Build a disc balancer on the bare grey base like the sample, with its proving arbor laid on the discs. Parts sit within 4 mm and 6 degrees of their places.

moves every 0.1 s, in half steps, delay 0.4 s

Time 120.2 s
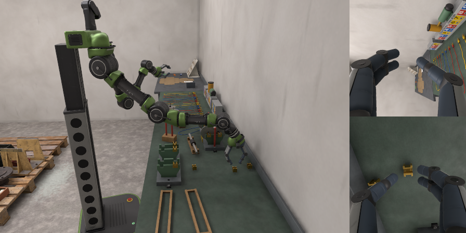C520 R582671532500599488400500501034t500474646i512525647m488525647e480604555 L485585770575502566498600499030t500524645i512477646m488477646e401632697

R497500501
Rt500505500i500495500m500495500
Rm500494500
Rt500505500i500494500
Rt500505500i500494500m500494500
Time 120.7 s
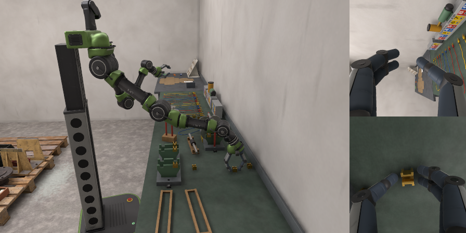C520 R581679532500599488400500501034t500474646i512525647m488525647e481602555 L485585770575502566498600499030t500524645i512477646m488477646e401632697

Rt500505500i500495500m500495500
Rt500507498i500494498m500494498
Rt500516493i500488495m500487495
Rt500520490i500484493m500484493
R497494501t500518492i500486495m500486495
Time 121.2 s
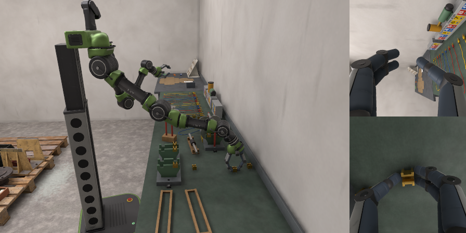C520 R582679532500599488400500501022t500479646i512519647m488519647e481602555 L485585770575502566498600499030t500524645i512477646m488477646e401632697

R497484501t500518492i500485494m500484494
R497468501t500519491i500483493m500483493
R496450500
R496440500
R496442500
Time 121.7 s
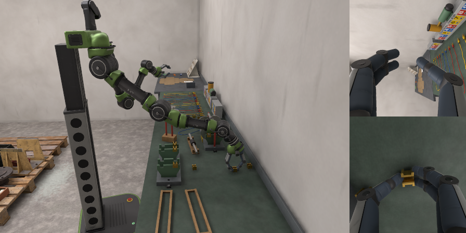C520 R582679532500599488400500501015t500484644i512516646m488516646e481602555 L485585770575502566498600499030t500524645i512477646m488477646e401632697

R497452501
R497468501
hold
R497494501
hold
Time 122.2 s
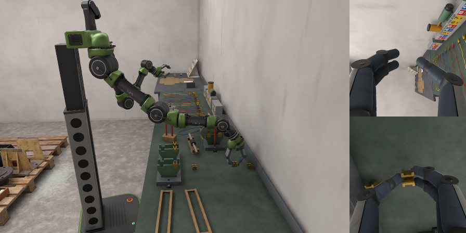C520 R581670532500599488400500501015t500484644i512516646m488516646e479605555 L485585770575502566498600499030t500524645i512477646m488477646e401632697

hold
R497496501
B500501499
B498501492
B495503480
B491505464
B487508450
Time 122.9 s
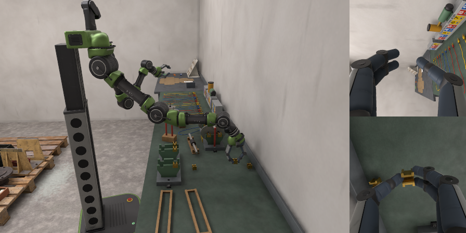C520 R581667532500599488400500501015t500484644i512516646m488516646e479605555 L485585770575502566498600499030t500524645i512477646m488477646e401632697

B484509439
B482511431
B481512425
B480512422
B481511424
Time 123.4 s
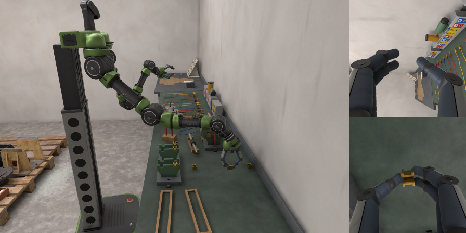C520 R570667515499599488401500511015t500484644i512516646m488516646e469605547 L495585760581502559498600499030t500524645i512477646m488477646e405632695

B482511429
B484510437
B487508447
B490506460
B494504474
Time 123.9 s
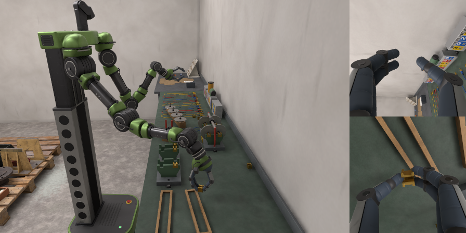C520 R525667471496599489407500536015t500484644i512516646m488516646e437605528 L517585727593502536498600499030t500524645i512477646m488477646e414632687

hold
hold
hold
hold
hold
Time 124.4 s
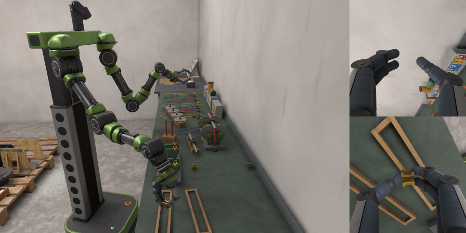C520 R491667449494599490414500551015t500484644i512516646m488516646e414605520 L527585703598502520498600500030t500524645i512477646m488477646e418632681

R495494501497498501500
R494490499491490507500t500518492m500482492
R491484492483480513500
R485476486471464522500
R480466479460450532500
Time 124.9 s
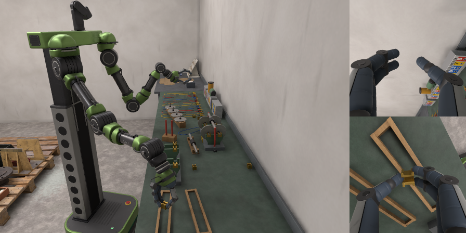C520 R491667448494599490414500552015t500484644i512516646m488516646e414605520 L528585702598502520498600500030t500524645i512477646m488477646e419632681

R479454476452436541500t500519492i500482493
R481442473445428549500
R488436477442424554500
R497432482441424556500
R507428488443424559500
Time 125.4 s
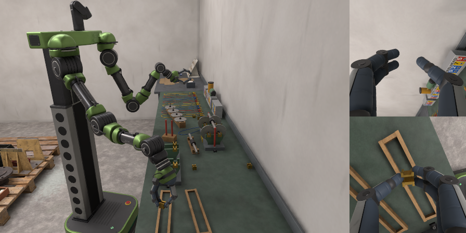C520 R488663445485594470405495532015t500484644i512516646m488516646e413608524 L528585702598502520498600500030t500524645i512477646m488477646e419632681

R516424493445424560500
R525424501447424561500
R532426510449424562500
R540430519449424565500
R544436528449424565500
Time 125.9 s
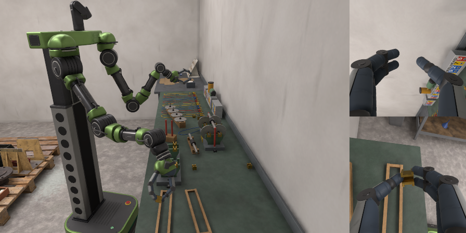C520 R487648440482564426409459487015t500484644i512516646m488516646e412613530 L527585702598502520498600500030t500524645i512477646m488477646e419632681

R551442540451424566500
R552450550454426568500
R556458559455426571500t500518492i500483493m500483493
R554468565457426572500
R552480573459426573500
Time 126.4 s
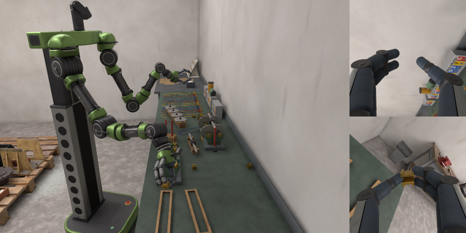C520 R496633442509529405453417471015t500484644i512515646m488516646e410617536 L527585702598502520498600500030t500524645i512477646m488477646e419632681

R548490580460428574500
R542502586462428575500
R534512591465428577500
R523522593467428578500
R516528594469430579500
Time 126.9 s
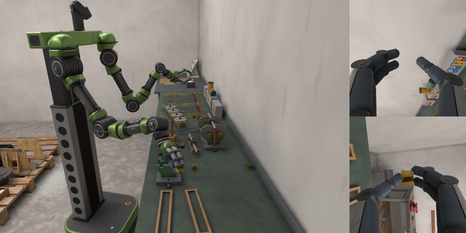C520 R508626453545515412509401488015t500484644i512515646m488516646e409620540 L527585703598502520498600500030t500524645i512477646m488477646e419632681

R503536595471430580500
R493542594474430582500
R478546592476430583500
R468548588477432584500
R454548584479432585500
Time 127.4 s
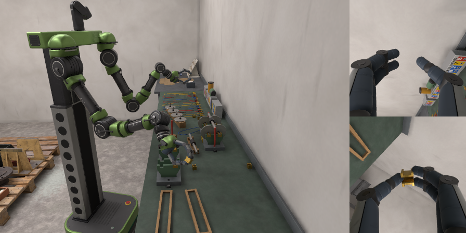C520 R516629473573531439557423529015t500484644i512515646m488516646e409622546 L527585703598502520498600500030t500524645i512477646m488477646e419632681

R444544581481434586500
R431540575484434589500
R422534572486436590500
R414528565489436592500
R408520559489438592500
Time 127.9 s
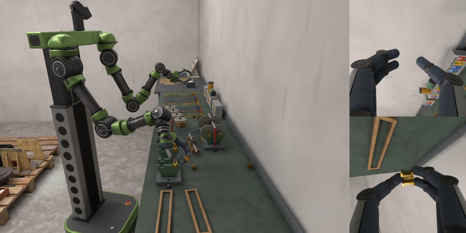C520 R512640493566568468564471571015t500484644i512515646m488516646e408623550 L527585703598502520498600500030t500524645i512477646m488477646e419632681

R412516550492442586500
R420518541494450576500
R442528526498466555500
R465536516499480532500
R483530506
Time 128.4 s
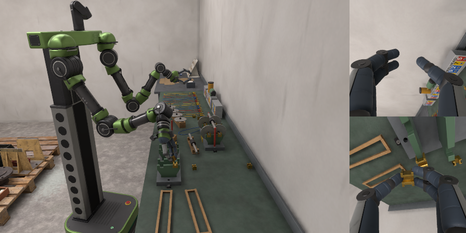C520 R495648508522596482528511595015t500484644i512515646m488516646e408624555 L527585703598502520498600500030t500524645i512477646m488477646e419632681

hold
hold
R498498499500500500500
hold
hold
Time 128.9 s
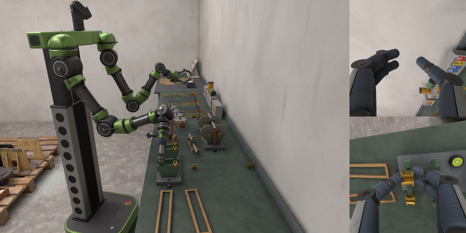C520 R483654514489598482498518598015t500484644i512515646m488516646e407625558 L527585703598502520498600500030t500524645i512477646m488477646e419632681

R500504500497500501500
R503510499493500503500
R502510497
R501506494499500502500
R498502492509500501500
R498500492521500501500
R498502492529500501500
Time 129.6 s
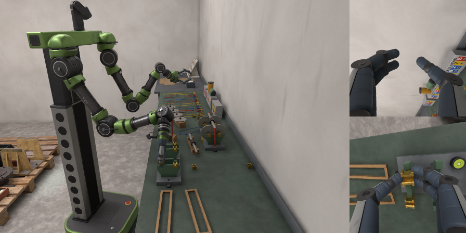C520 R484655514488597480498520598015t500484644i512515646m488516646e407625558 L527585703598502520498600500030t500524645i512477646m488477646e419632681

R498502492535500500500
R499502495526500499500
R498500496
R498498499504500500500
hold
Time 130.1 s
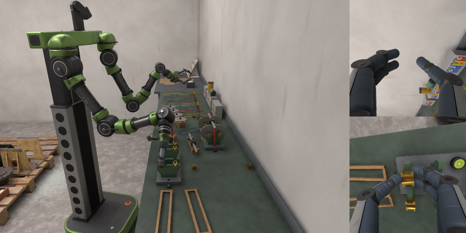C520 R484656513487598488497512599015t500484644i512515646m488516646e409624556 L527585703598502520498600500030t500524645i512477646m488477646e419632681

hold
R497508501
R497518501t500514495i500487495m500487496
R497518501t500505499i500495499m500496499
Rt500499500i500501500m500501500
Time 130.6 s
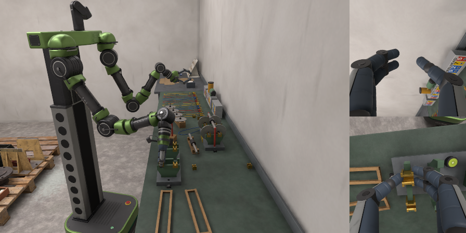C520 R484657513487599500497500600015t500484644i512515646m488516646e410623553 L527585703598502520498600500030t500524645i512477646m488477646e419632681

R498502499t500498500i500502500m500502500
Rt500497500i500503500m500503500
Rt500496500i500504500m500504500
Rt500495500i500505500m500505500
hold
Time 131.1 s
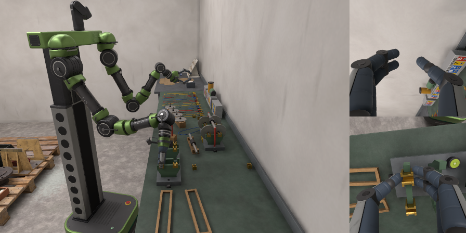C520 R484659513486599500497500600017t500482645i512516647m488517646e410623553 L527585703598502520498600500030t500524645i512477646m488477646e419632681

Ri500503500
hold
Rm500501500
hold
hold
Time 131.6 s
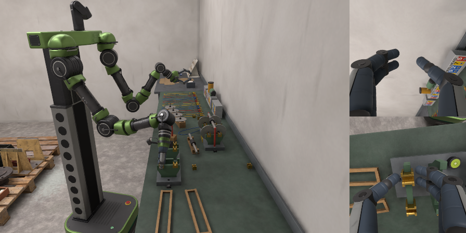C520 R484660513486599499497500600028t500477645i512522646m488522646e410623553 L527585703598502520498600500030t500524645i512477646m488477646e419632681

hold
hold
R497498498
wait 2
R498478499 L500514507491494504500t500502500i500498500m500498500
R499456495502504497500 L502532515481488508500
R504428474509518482500 L506558529468480514500
R508412451514536464500 L510578538456474518500
R511400427523556446500 L512598549443466524500
R511398416527568435500 L514612555434460528500
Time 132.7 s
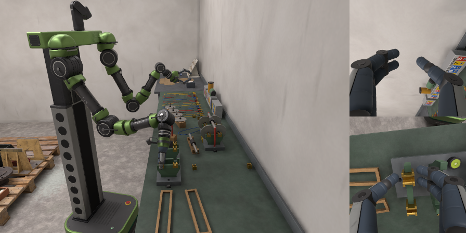C520 R484659512486599499497500600030t500476645i512523647m488523647e409623553 L527585703598503520498600499030t500525645i512477646m488477646e419632681

R506398413532576428500 L515618560430458531500
R500400418534578425500 L516622563430458531500
R492400428534578425500 L516622566430458531500
R485402435532578423500 L515626568430456531500
R481402442532578423500 L517624569429456530500
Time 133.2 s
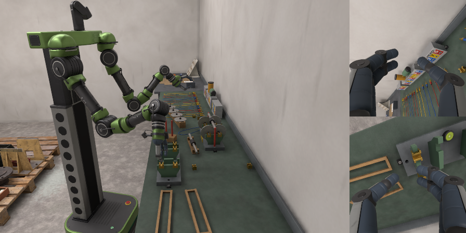C520 R486641502515598510523487596030t500476645i512523647m488523647e410621545 L530603712590525535487593465034t500526646i512475646m488475646e421631683

R476404451532578423500 L517624569429456530500
R472402457534578425500 L517624569429458530500
R467404466534578425500 L518622567430458531500
R461404472534578425500 L516614563437462527500
R457404479532578423500 L514600555443466524500
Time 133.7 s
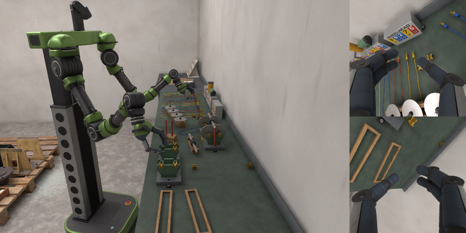C520 R487620487570571505552445565030t500476645i512523647m488523647e401623536 L534631725568563537488560421034t500526646i512475646m488475646e428627691

R454410487529572429500 L508578542456472518500
R456418492527566435500 L503556530467480513500
R460436497522552448500 L500532516481488508500
R468454499516538461500
R478474498509522477500
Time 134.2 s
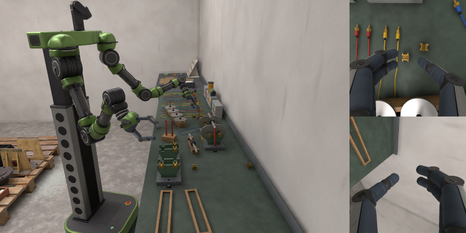C520 R481599479591527468535409521030t500476645i512523647m488523647e390629540 L538657739543589516507514401034t500526646i512475646m488475646e438617705

hold
hold
hold
hold
L497514501
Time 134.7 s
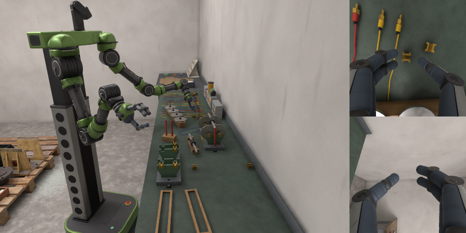C520 R473585478578502438502400499030t500476645i512523647m488523647e386632546 L538664742535593506516500401034t500526646i512475646m488475646e442611711

L495534501500502500500
L495554501
L493564500
L496560500
L496550500
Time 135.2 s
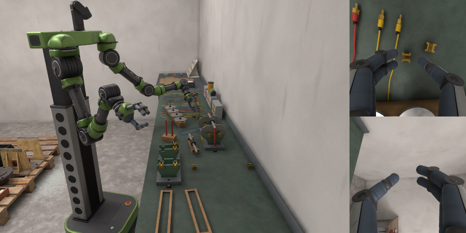C520 R473585478578502438502400499030t500476645i512523647m488523647e386632546 L538667743536593506516500401034t500526646i512475646m488475646e442610711

L497530498
hold
hold
Lt500496500i500503500m500503500
Lt500495500i500510500m500510500
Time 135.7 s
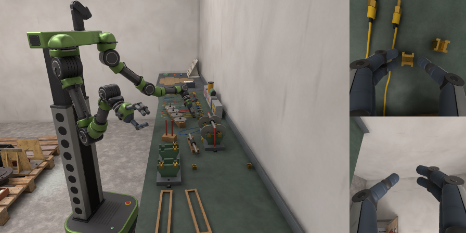C520 R473585478578502438502400499030t500476645i512523647m488523647e386632546 L538679743535593505515500401034t500526646i512475646m488475646e444609712

Lt500495500
Lt500495500i500504500m500504500
Lt500495500i500503500m500503500
Lt500499500i500501500m500501500
Lt500490496i500509497m500509497
Lt500480490i500517493m500517493
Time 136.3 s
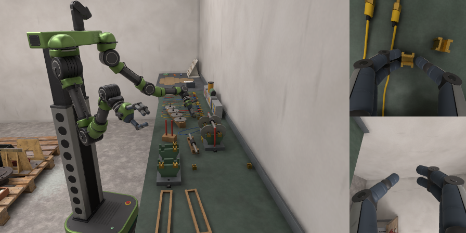C520 R473585478578502438502400499030t500476645i512523647m488523647e386632546 L538679743535593506515500401021t500521645i512483646m488483646e444609712

L497494501t500476488i500519492m500520492
L497482501t500478489m500518492
L497468501t500478489i500519492m500520491
L497450498m500521491
L497440498t500477489i500520492
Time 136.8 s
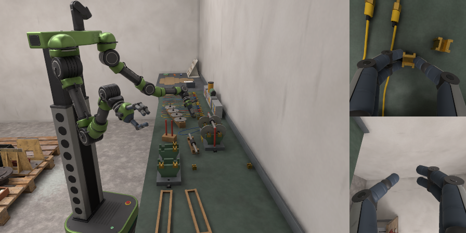C520 R473585478578502438502400499030t500476645i512523647m488523647e386632546 L538679743535593506515500401015t500518645i512485646m488485646e444609712

L497442498
L497452498
L497470498
L498484499
Lt500479490i500519492
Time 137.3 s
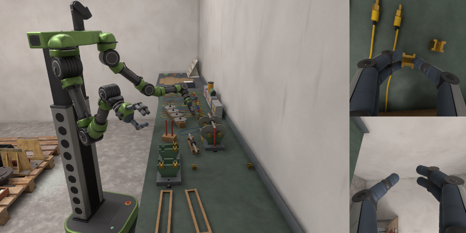C520 R473585478578502438502400499030t500476645i512523647m488523647e386632546 L538673743536593506515500401014t500516644i512485646m488485646e442610711

hold
hold
hold
hold
L497496498
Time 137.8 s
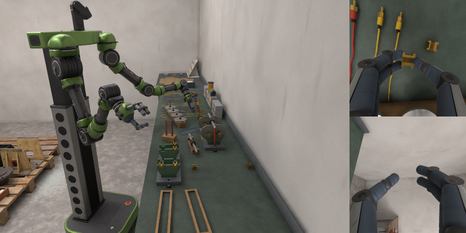C520 R473585478578502438502400499030t500476645i512523647m488523647e386632546 L538667743535593506515500401014t500516644i512485646m488485646e442611711

L498496496
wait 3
L497490482505498496500
L494482459510494492500
L491472425514490488500
L486466398516488484500t500480491m500520491
L479462376515488483500
L472460360511488486500
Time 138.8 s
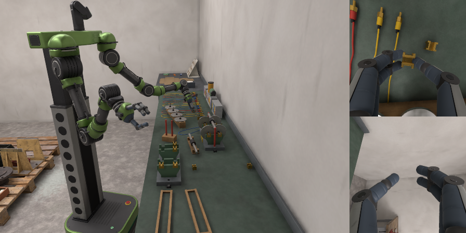C520 R473585478578502438502400499030t500476645i512523647m488523647e386632546 L538666742536593506516500401014t500516644i512485646m488485646e442611710

L469462353507490488500
L468464350503492488500
L468468350499494490500
L466472351498496492500
L466474351495500492500
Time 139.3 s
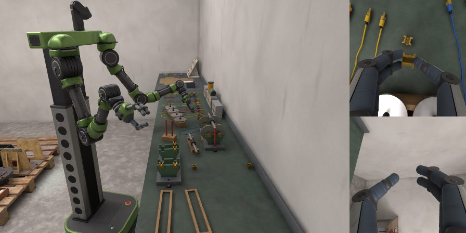C520 R473585477578502438502400499030t500476645i512523647m488523647e386632546 L534659719544587519525509404014t500517644i512486646m488485646e426628690

L464476350494502494500
L463478352491504495500
L463480352490504497500
L462482354490506497500
L460484353491508499500
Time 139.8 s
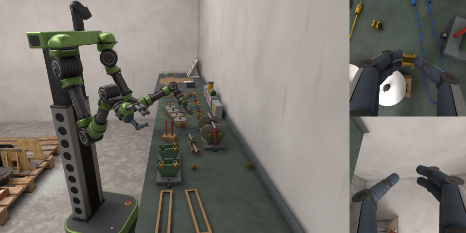C520 R473585477578502438502400499030t500476645i512523647m488523647e386632546 L528653690549585521529507405014t500517644i512486646m488485646e415633680

L458486352491510499500
L457488353490510501500
L455490354488510500500
L454488356487510502500
L452490355487512502500
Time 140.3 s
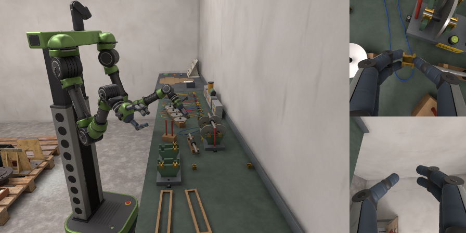C520 R473585477578502438502400499030t500476645i512523647m488523647e386632546 L519649655552584514525501403014t500517644i512486646m488485646e407636672

L451492356488512504500
L449494355488512504500
L448494357490510505500t500481492i500519491
L445496358489510507500
L444496359489510507500
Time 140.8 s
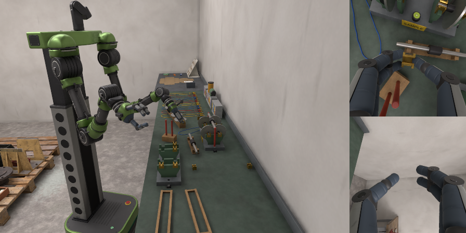C520 R472585477578502438502400499030t500476645i512523647m488523647e386632546 L511647627552585505519494402014t500517644i512486646m488485646e404636668

L442500360489510510500
L440500359490510508500
L437502360491508511500
L438504362491506511500
L441512376493506512500
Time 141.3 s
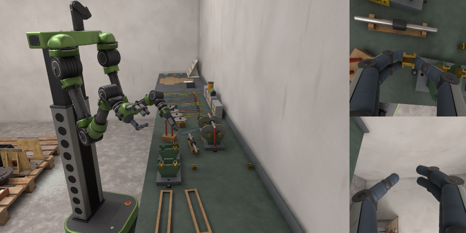C520 R473585477578502438502400499030t500476645i512523647m488523647e386632546 L499647596548588495512488401014t500517644i512486646m488485646e406635661

L449522395496504511500
L464532432
L480536463498502503500
L491530488
hold
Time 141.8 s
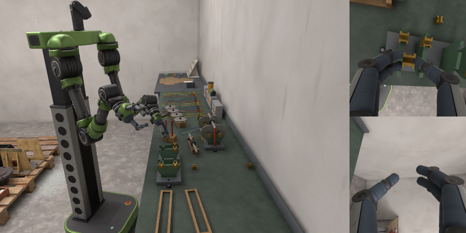C520 R472585477578502438502400499030t500476645i512523647m488523647e386632546 L485649564540591487508483402014t500517644i512486646m488485646e409632648

hold
hold
hold
hold
hold
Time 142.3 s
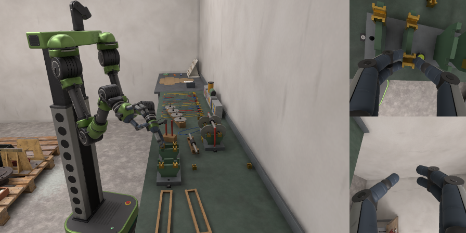C520 R473585477578502438502400499030t500476645i512523647m488523647e386632546 L482654556537592486507482402014t500517644i512486646m488485646e408631647

L500498507
hold
L499500506
hold
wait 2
L498502503495500501500
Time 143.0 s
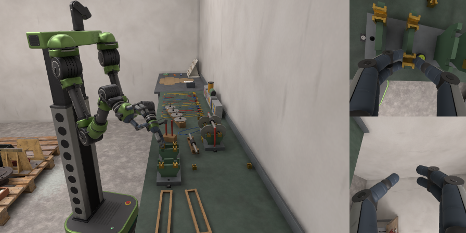C520 R472585477578502438502400499030t500476645i512523647m488523647e386632546 L482655557537592486507482402014t500517644i512486646m488485646e408631647

L499506506492502502500
L499508502492502502500
L499504497
L500500493507500500500
L498500492519500500500
L498502492529500501500
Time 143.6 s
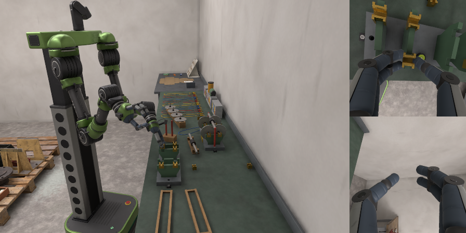C520 R472585477578502438502400499030t500476645i512523647m488523647e386632546 L482655557536592484507480402014t500517644i512486646m488485646e408632648

L499504495534500502500
L499502497527500502500
hold
hold
hold
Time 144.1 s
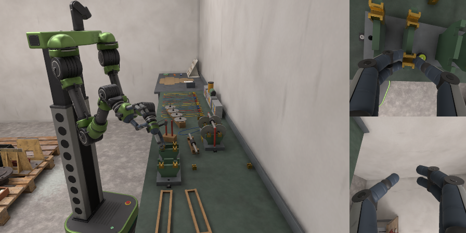C520 R472585477578502438502400499030t500476645i512523647m488523647e386632546 L482657556536593492506489401014t500517644i512486645m488485646e410629642

L498506503
L498516503t500485495i500513495m500515494
L498518503t500495498i500505498m500505498
Lt500501500i500499500m500499500
Lt500502500i500498500m500498500
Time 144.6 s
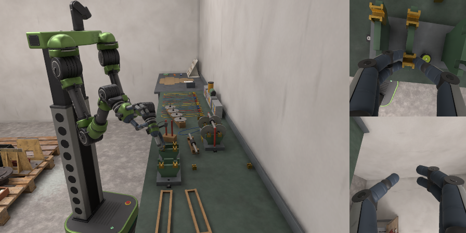C520 R472585477578502438502400499030t500476645i512523647m488523647e386632546 L482657555535594501506499400014t500517644i512486645m488485646e412628640

Lt500503500i500497500m500497500
Lt500504500i500496500m500496500
hold
Lt500501500i500495500m500496500
Lt500501500m500496500
